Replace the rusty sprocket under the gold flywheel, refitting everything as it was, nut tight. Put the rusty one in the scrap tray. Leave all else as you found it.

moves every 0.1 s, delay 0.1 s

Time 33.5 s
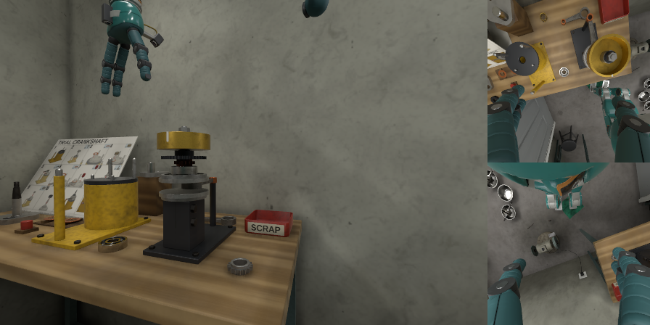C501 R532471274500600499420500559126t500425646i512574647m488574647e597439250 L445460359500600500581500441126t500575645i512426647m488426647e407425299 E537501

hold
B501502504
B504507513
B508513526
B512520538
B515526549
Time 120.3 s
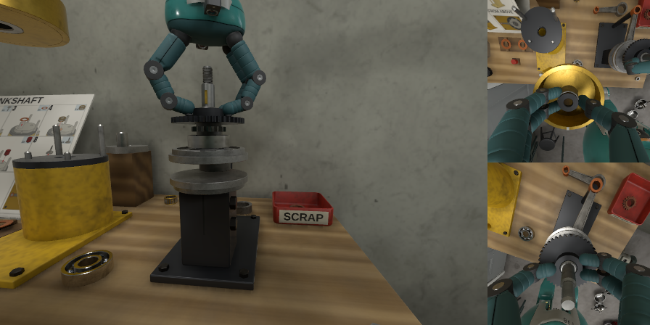C508 R495495318500600500595500532032t500474630i512522631m488523631e568435303 L447467305500600500599500488021t500521644i512482646m488482646e392425258 E495508

R500495500t500497500i500504500m500504500
R500487500t500496500i500504500m500504500
R500474499i500504500m500504500
R501463499500499500500t500499500
R503459498500496500500t500501500
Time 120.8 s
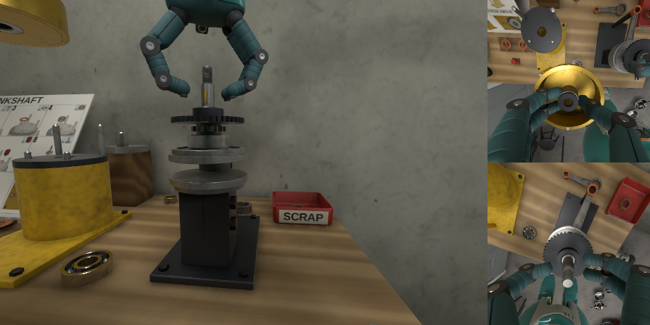C508 R495487317500600500595500532041t500469630i512527631m488527631e568432302 L447467305500600500599500488021t500521644i512482646m488482646e391425258 E495508

R506462495500492500500e502484491
R514474489500481500500e512488492
R523485483500469500500
R530494478500460499500
R532499476500457499500 L502497500
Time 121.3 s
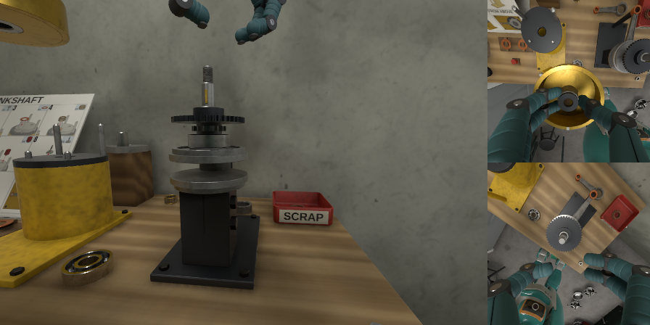C508 R505472311500600500572500569041t500471630i512528631m488528631e577427298 L447467305500600500599500488021t500521644i512482646m488482646e391425258 E495508

R533503476500456499500 L506497501
R532506476499456500500e533511496 L513498503
R532514476499456500500e533513495 L526498506
R532524477500456499500 L539499509
R530539480500460499500 L548499511e535488525
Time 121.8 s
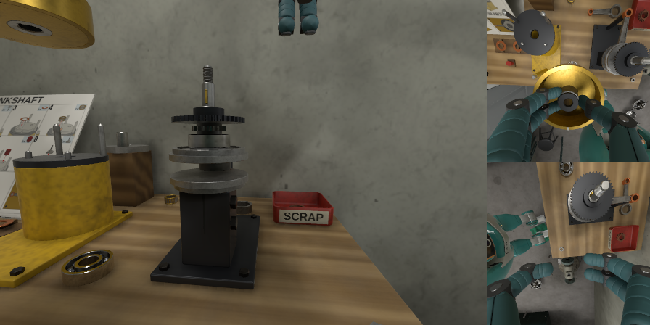C508 R520477299500600500507500600041t500471630i512528631m488528631e592432297 L456467307500600500599500488021t500521644i512482646m488482646e395424261 E495508

R525552482499466500500 L552499513e540488525
R520560485499474500500 L553499513e544490525
R515562488499480500500 L553499512e545493523
R512562491500483500500 L548499511e543495519
R511562491500485500500 L543498510e538497515
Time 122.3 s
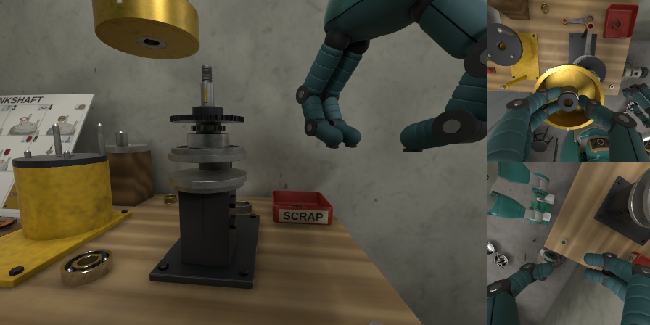C508 R531506291500600500456500590041t500471630i512528631m488529631e605448297 L483468314500600500599500488021t500521644i512482646m488482646e417419275 E495508

R508554493500489500500 L531498507e529498510
R504544496500493500500 L518499504e517499505
R501531498 L507498502e508499502
R500519499 Le502499500
R500508500500500501500
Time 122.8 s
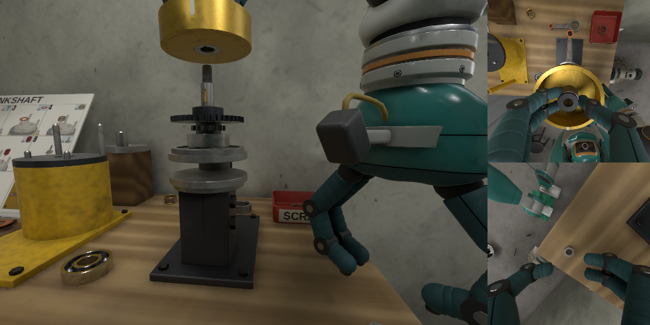C508 R535531289501600500443500582041t500471630i512528631m488529631e607464298 L495468317500600500599500488021t500521644i512482646m488482646e430418280 E495508

L500498499
hold
hold
R500501499t500505500i500496499m500495499 L499502499500501500500
R500503499t500504499i500497499m500497499 L499507500500502500500
R500507499t500511496i500491497m500491497 L499512500
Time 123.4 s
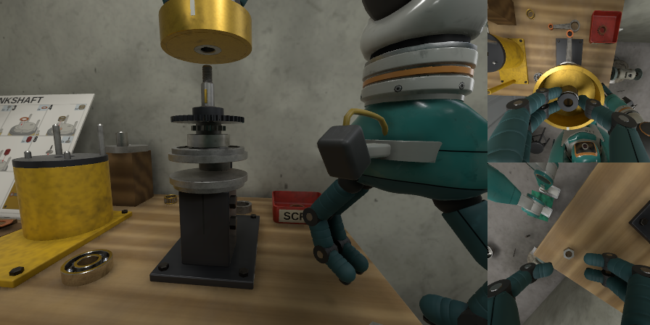C508 R535531289500600500443500582039t500471630i512527631m488528631e608464298 L495469317500600500599500488021t500521644i512482646m488482646e430418280 E495508

R499510500t500501499i500498499m500498499 L499514500
R499512500t500507497i500493497m500493497 L499515500
R499514499t500497502i500502501m500501501 L500514500m500531484
R500514499t500501500i500497500m500497500 L500512499
R500512499t500496502i500503502m500503502 L500511499
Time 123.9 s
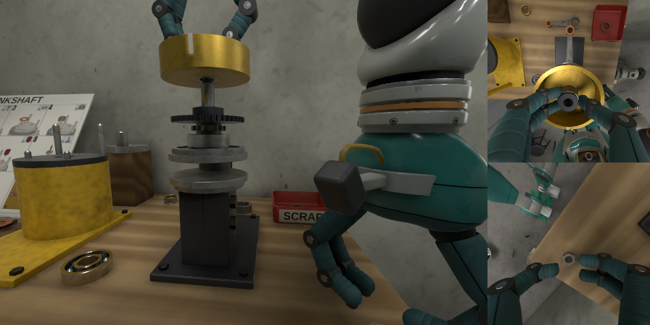C508 R534538289500600500443500582026t500478628i512521629m488521629e607469299 L494478317500600500599500487021t500521644i512482646m488482646e428422282 E495508

R500509499 L500511500
R500507500 L500509500e499502501
R500505500t500499501 L500507499
R500504500 L500505499
hold
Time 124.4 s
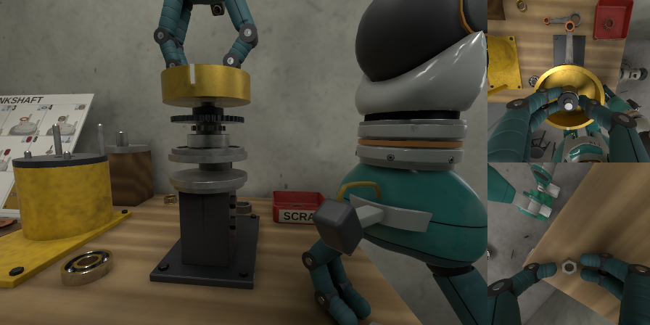C508 R534542289500600500443500582031t500475629i512523630m488523630e607471299 L495484317500600500599500487021t500521644i512482646m488482646e427424284 E495508

hold
R499500500t500505500i500496500m500496500 L499502500t500472487i500523490m500524489
Rt500506500i500495500 Lt500490497i500508497m500509497
Rm500495500 Lt500501500i500499500m500499500
Rt500503500i500495500m500495500 Lt500502500i500498500m500498500
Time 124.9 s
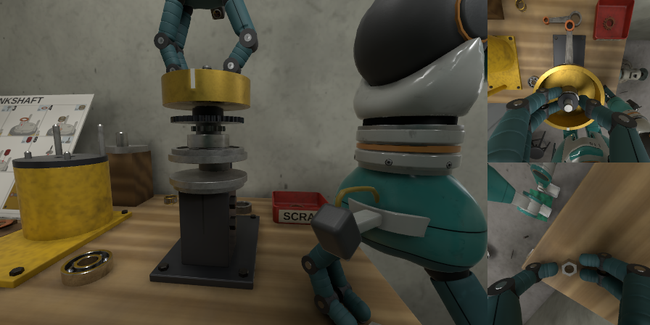C508 R534542289500600500443500582023t500480629i512520630m488520630e607472299 L494485317500600500599500487023t500522645i512482646m488482646e427424284 E495508

Rt500502500i500495500m500495500 Lt500502500i500497500m500497500
Rt500502500i500495500m500495500 L500500500t500503500i500496500m500496500
Rt500503500i500495500m500495500 L500494500t500509500i500488500m500489500
Rt500503500i500495500m500495500 L500487500t500511500i500490500
Rt500499500i500495500m500501500 L499477499t500506500
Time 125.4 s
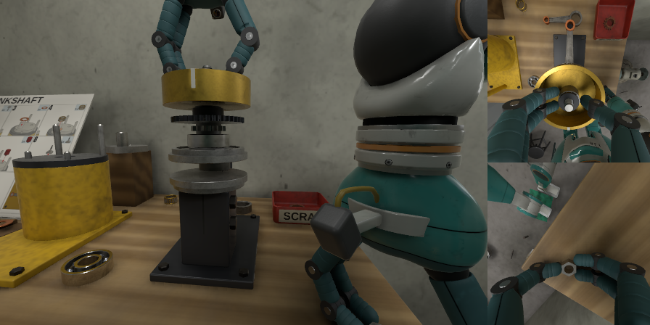C508 R534542289500600500443500582015t500482629i512514630m488515630e607472299 L494484317500600500599500487033t500527645i512476646m488477646e427424284 E495508

Rt500498500i500495500m500501500 L496471498t500501500e501488492
Rt500500499i500500499m500499500 L485474496e491489489
Rt500504498i500500499m500496499 L473482493e478494487
Rt500506497i500499498m500495498 L458488490e464498483
Rt500505498i500498499 L447491487e455501477
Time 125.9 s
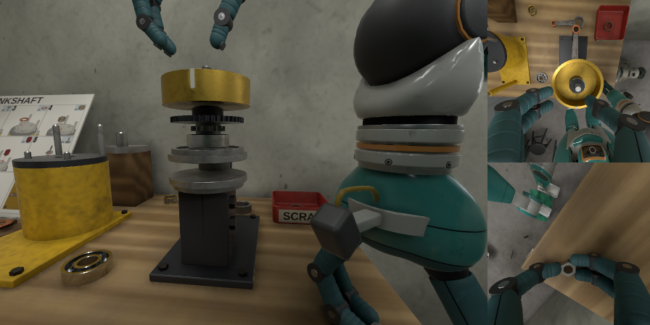C508 R534542289500600500443500582013t500483629i512511630m488514631e607472299 L486471314500600500599500487046t500532645i512469646m488469646e418419277 E495508

R500495500 L441492485e452505473
R500489500t500504499 L439493484e453508470
R500476500m500495498 L440492484e457509468
R499464500i500497499 L441492484e461512467
R496451503500499499500 L447493486e468512470
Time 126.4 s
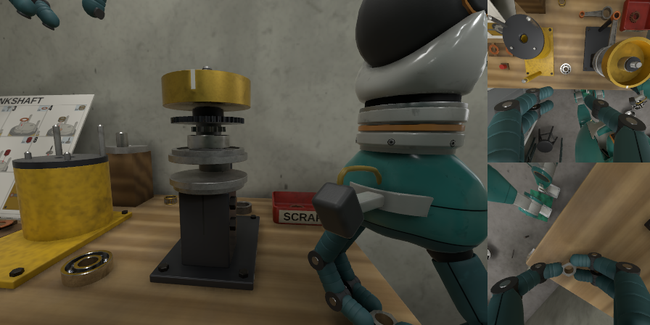C508 R534537289500600500443500582011t500484629i512510630m488514631e607468299 L458468307501600501599499487046t500532645i512469646m488469646e398423263 E495508

R493441506500497499500t500505498 L455494489e475511474
R490435508500496500500m500494497 L468495492
R489436509500496500500t500506497i500497498e489465498 L481498495499500501500e494504493
R485435512500494500500m500493497e484467500 L492499498
R481436515500492499500e477470503
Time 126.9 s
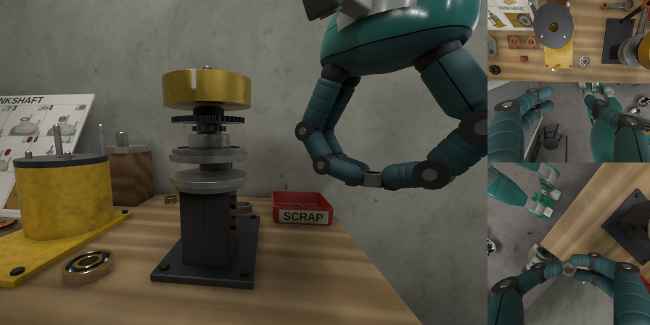C508 R529503293500600501438499578011t500484629i512510630m488514631e602447298 L437465301500600500599500486046t500532645i512469646m488469646e386428251 E495508

R472443520500489499500e467476508
R464452526500486500500e459482511
R455465533500483500500e450489514 L500499500
R451479536501482500500e446494513
R454490534501483500500
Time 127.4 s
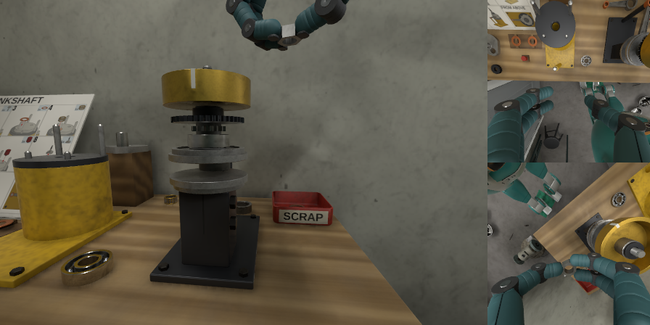C508 R511477306500600499420501560011t500484629i512510630m488514631e579438304 L436465301500600500599500486046t500532645i512469646m488469646e386428251 E495508

R461497530501485500500
R473501521501489500500
R484501513501493500500
R493501506
hold
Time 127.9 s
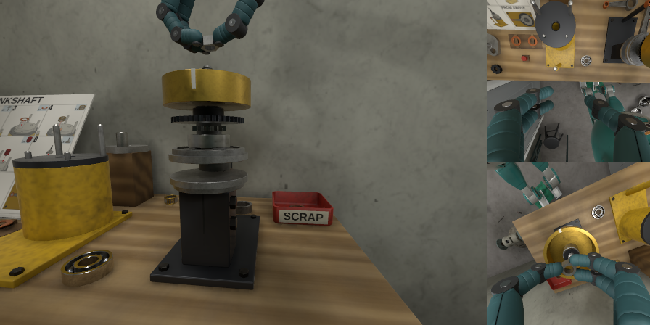C508 R495475317500600499409501542011t500484629i512510630m488514631e565439306 L436465301500600500599500486046t500532645i512469646m488469646e386428251 E495508

hold
hold
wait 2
R500504500
R500508500
R500511500
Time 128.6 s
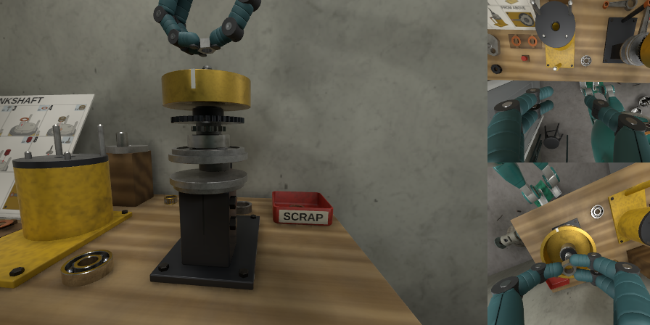C508 R495477317500600500409500542011t500484629i512510630m488514631e565440306 L436465301500600500599500486046t500532645i512469646m488469646e386428251 E495508

R500512500
R501511499t500505498m500493496
R501508499
R500504500500501500500
R500502500500504500500
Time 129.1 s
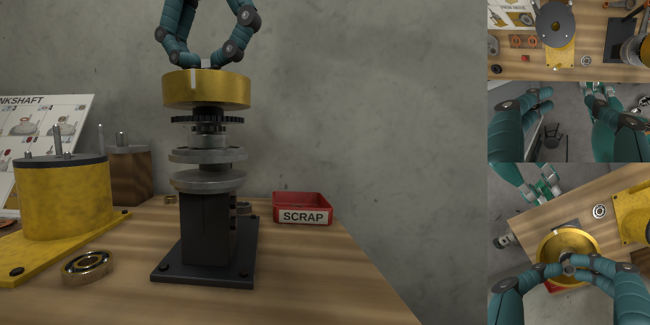C508 R495482317500600500409500542011t500484629i512510630m488514631e566443307 L436465301500600500599500486046t500532645i512469646m488469646e386428251 E495508

R500501500500510500500 L500500500
R500501500500517500500
R500501500500526500500
R500501500500535500500e502492497
R501501500500545500500
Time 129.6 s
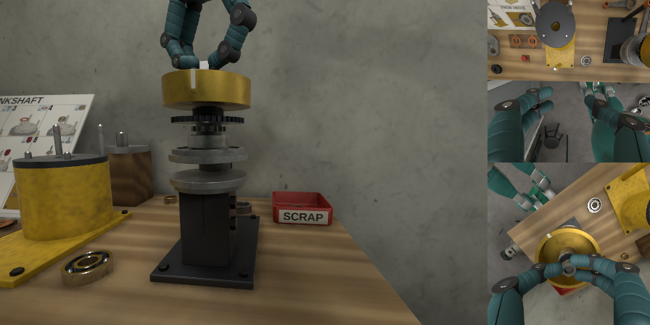C508 R495482317500600500423500563011t500484629i512510630m488514630e566442306 L436465301500600500599500486046t500532645i512469646m488469646e386428251 E495508

R501501500500552501500
R501501500500556501500
R501501500499557500500e501488495
R501501500499557500500
R501501500500556500500
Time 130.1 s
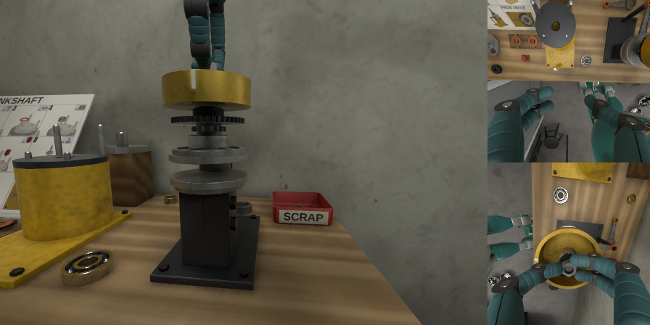C508 R495482317500600500506500600011t500484629i512510630m488514630e567437304 L436465301500600500599500486046t500532645i512469646m488469646e386428251 E495508

R502501500500557501500
R502501500500557501500
R502501499500557500500e501488494
R502501499499556500500
R501501499499556501500
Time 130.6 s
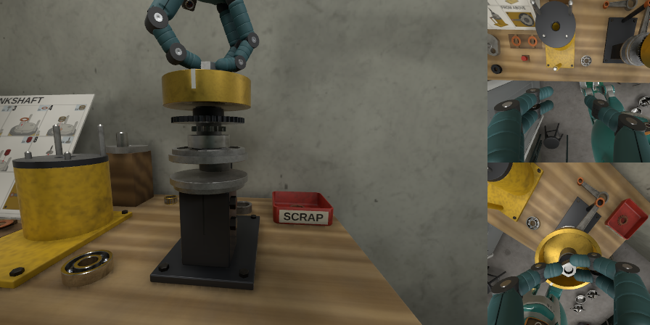C508 R495482318500600500593500536011t500484629i512510629m488514630e567430301 L436465301500600500599500486046t500532645i512469646m488469646e386428251 E495508

R501501499500557501500e501486492
R501501498500556500500
R501501498500557500500i500498500m500492496
R501501498500557500500
R500501499500556501500e498486491
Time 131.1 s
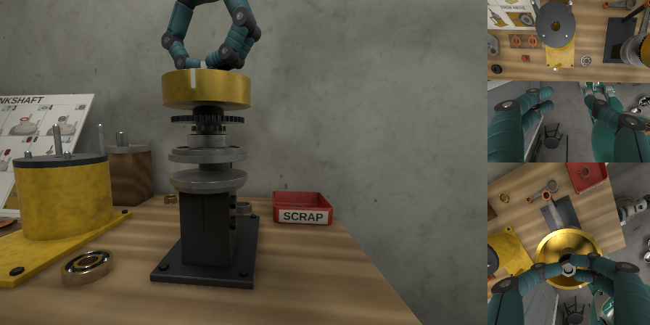C508 R496482318500600500584500446011t500484629i512509629m488514630e567425298 L436465301500600500599500486046t500532645i512469646m488469646e386428251 E495508

R500501499500557501500
R500501499500556500500
R500501499500556500500
R500501499500557501500
R500501500500557501500e497492494
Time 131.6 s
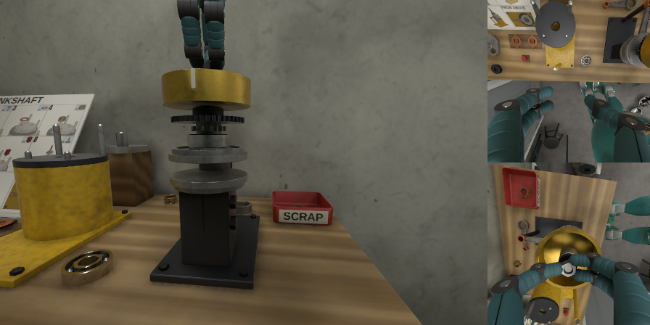C508 R496482317500600500497500400011t500483629i512509630m488514630e566418294 L436465301500600500599500486046t500532645i512469646m488469646e386428251 E495508

R500501500500557500500e497495496
R500501500500556500500e498499499
R500501500500557500500
R500501501500557500500
R500501501500553500500
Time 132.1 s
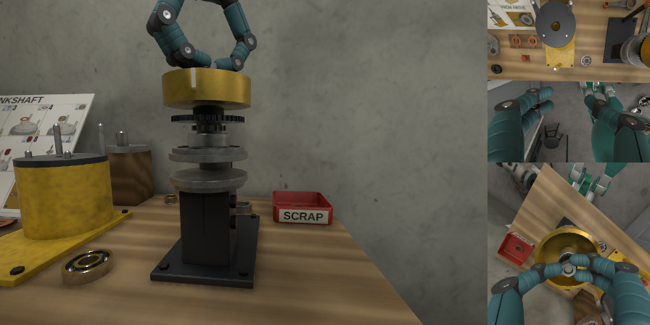C508 R495482317500600499407500462011t500484629i512509630m488514630e564414290 L436464301500600500599500486046t500532645i512469646m488469646e386428251 E495508

R500501501501534500500
hold
R501501501500502500500
hold
Rt500504498m500494497
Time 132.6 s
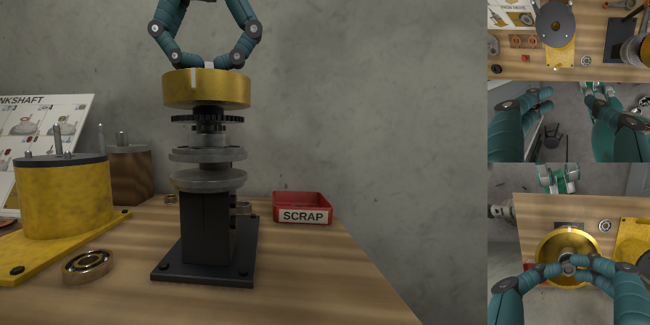C508 R495482317500600500400500502011t500484629i512509630m488514630e563412288 L436464301500600500599500486046t500532645i512469646m488469646e386428251 E495508

R501501501500499500500t500501499i500499500m500498499
R501500502500498500500t500499500i500501500m500501500
R501500502500497500500t500498500i500502500m500502500
R500500502500492500500t500496500i500504500m500504500
R500500501500474500500t500495500i500504500m500505500
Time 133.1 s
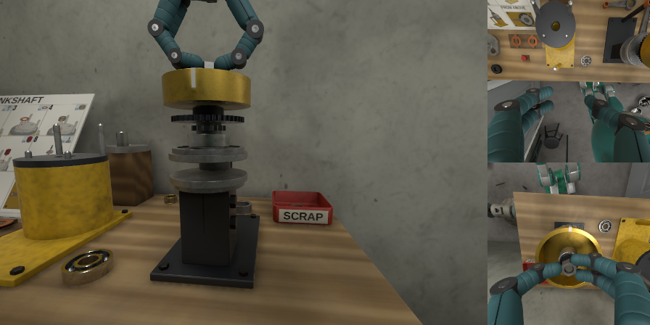C508 R495482317500600500400500499014t500482629i512511630m488515630e563412289 L436464301500600500599500486046t500532645i512469646m488469646e386428251 E495508

R500500500500455500500i500510500m500505500
R500500500500445500500t500498500m500503500
R500499500500443499500i500506500
R500499500500444499500i500502500
R499500500500444500500t500501500e503511508
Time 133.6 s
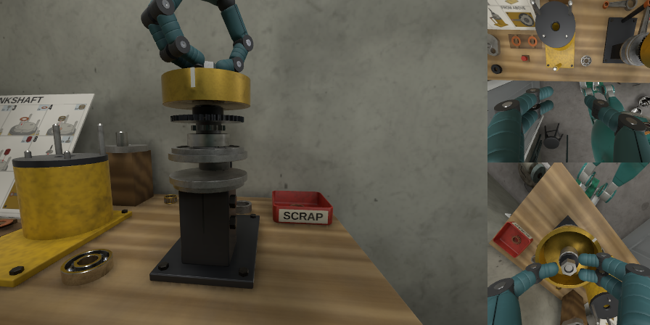C508 R495482317500600500444500417026t500478629i512521630m488520630e566419295 L436464301500600500599500486046t500532645i512469646m488469646e386428251 E495508

R500500500500444500500
R500500499500443500500
R500500500500444499500
R500500500500444499500
R500500500500444500500e501509506
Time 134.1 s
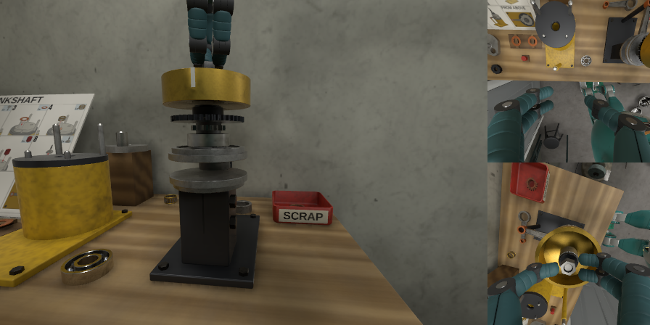C508 R495481317500600500543500410025t500479629i512521630m488520630e567426299 L436464301500600500599500486046t500532645i512469646m488469646e386428251 E495508

R500500500500444500500
R500500500500443500500
R499501500500444500500
R500500500501444500500
R500500499501443499500
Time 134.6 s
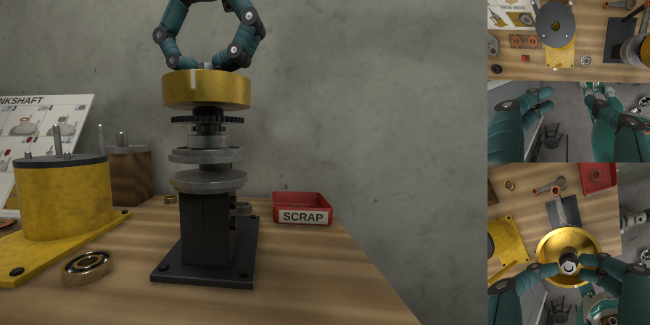C508 R495482317500600500600500491025t500479629i512521630m488520630e568432302 L436465301500600500599500486046t500532645i512469646m488469646e386428251 E495508

R500500499500443499500e499509504
R500500500500444499500
R500500500500444500500
R500500500500444500500
R500500500500444499500e500508503
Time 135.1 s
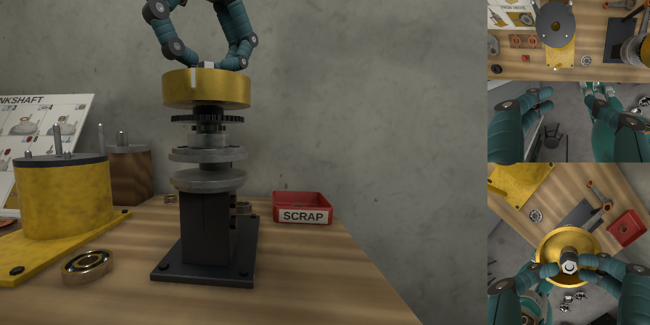C508 R495482317500600500557500582025t500479629i512521630m488520630e567438305 L436464301500600500599500486046t500532645i512469646m488469646e386428251 E495508

R500500500500444499500
R500500500500444500500
R500501500500443500500e501503501
R500500500500444499500e501498499
R500499500501444499500
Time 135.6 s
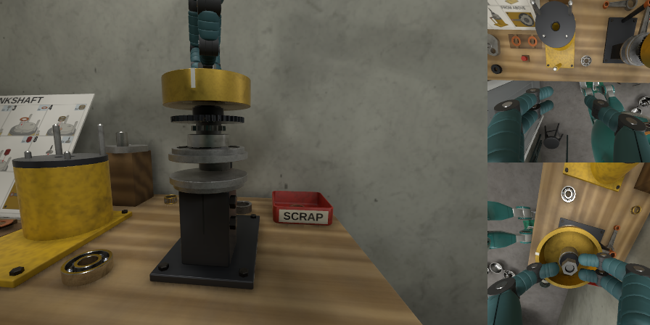C508 R495482317500600500459500591025t500479629i512521630m488520630e567440306 L436465301500600500599500486046t500532645i512469646m488469646e386428251 E495508

R500501500500443500500e499505502
R500501500500447500500
R501499500500467500500
R500500500500487499500
hold
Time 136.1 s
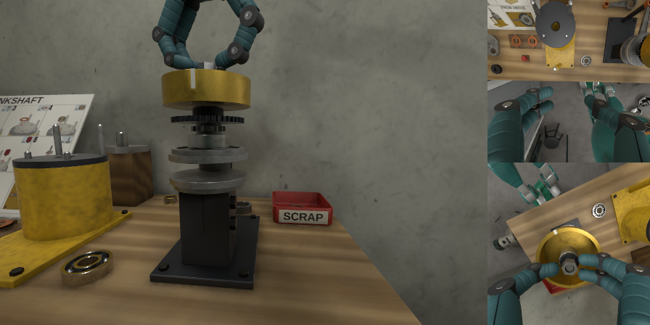C508 R496482317500600500409500542025t500479629i512521630m488520630e566443307 L436465301500600500599500486046t500532645i512469646m488469646e386428251 E495508

hold
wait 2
Rt500505500i500495500m500495500
R500500500500501501500
Ri500495500
R501500500500502500500t500498500i500495500m500495500
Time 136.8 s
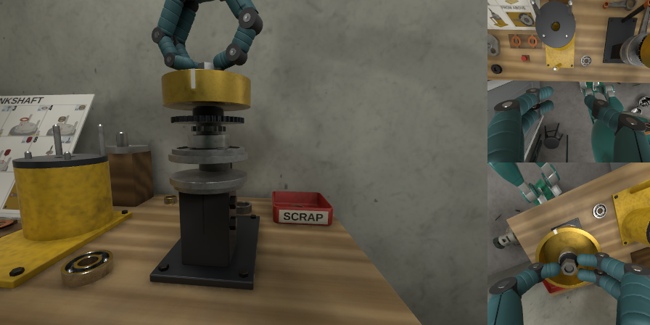C508 R496482317500600500409500542018t500482629i512517631m488517630e566443307 L436465301500600500599500486046t500532645i512469646m488469646e386428251 E495508

Ri500495500m500495500
R500500501500503500500i500495500m500495500
R500500500500505500500t500501500i500499500m500500499
R500500500500511500500t500504499i500499499m500499499
R500500500500530500500t500506497i500497497m500497497
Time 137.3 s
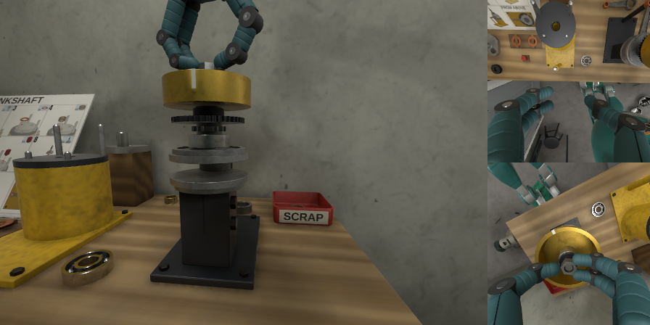C508 R496482317500600500413500549015t500481629i512513631m488513631e566443307 L436465301500600500599500486046t500532645i512469646m488469646e386428251 E495508

R500500500500549500500t500506497i500496497
R500500500500558501500t500507497i500495498m500494498
R500500500500560501500t500506498e503487495
R500500500500560501500
R500500500500560500500
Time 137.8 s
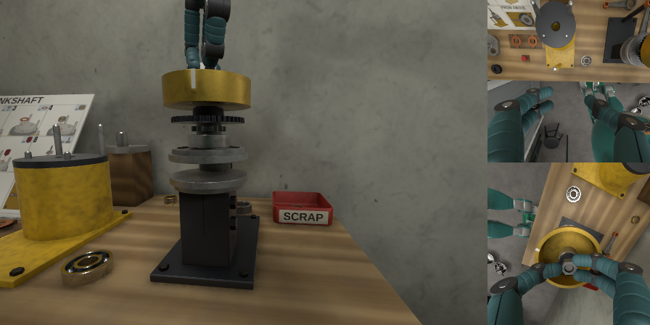C508 R495482317500600500487500599013t500483629i512513630m488513630e567437305 L436465301500600500599500486046t500532645i512469646m488469646e386428251 E495508

R501500500499560500500m500494497
R501500500499561501500
R501500500500561501500e501487494
R501501500500561500500
R501500500500560500500
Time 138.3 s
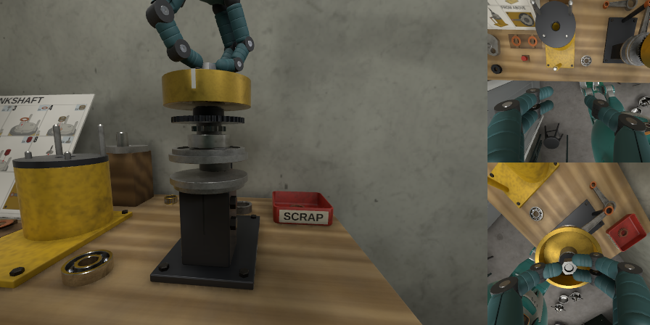C508 R495482317500600500583500556013t500483629i512512631m488513630e567432302 L436465301500600500599500486046t500532645i512469646m488469646e386428251 E495508

R500500500500559501500
R500501500500560501500e500487493
R501501500500560501500
R501501500500560500500
R500501500500560500500e498487492
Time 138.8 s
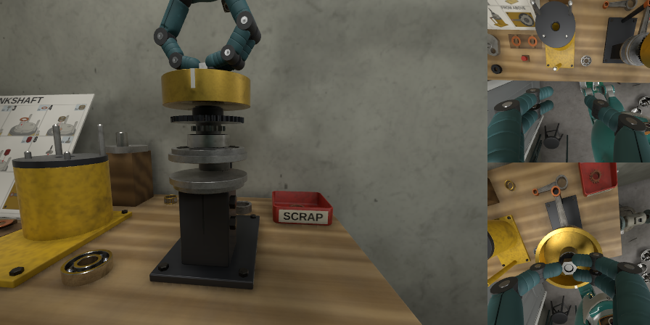C508 R495482318500600500587500451013t500483629i512512630m488513630e567426299 L436465301500600500599500486046t500532645i512469646m488469646e386428251 E495508

R500500500500560501500
R500500500500560501500
R500501500500560500500e497486490
R500501500500560500500
R500500500500561500500
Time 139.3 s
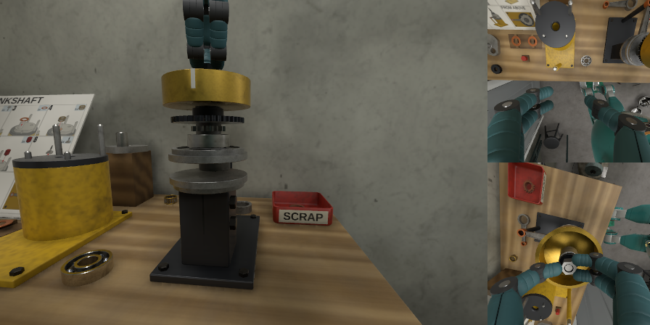C508 R495482317500600500506500400013t500483629i512512630m488513630e566420295 L436465301500600500599500486046t500532645i512469646m488469646e386428251 E495508

R500500501500561501500e495485488
R500501501500560501500
R501501501501559500500
R501500501500560500500
R500500501500556500500
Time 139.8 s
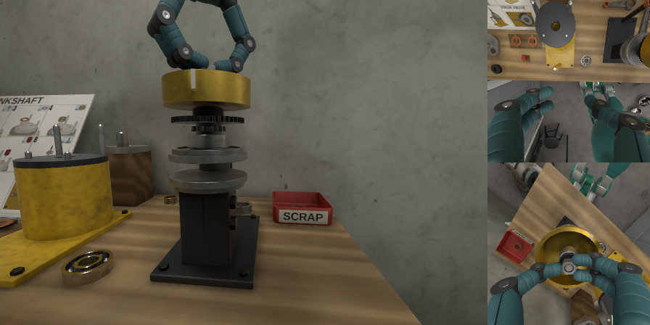C508 R495482317500600500409500459013t500483629i512513630m488513631e562411288 L436465301500600500599500486046t500532645i512469646m488469646e386428251 E495508

R500500501500536500500
hold
hold
hold
Rt500503498i500498499m500497498
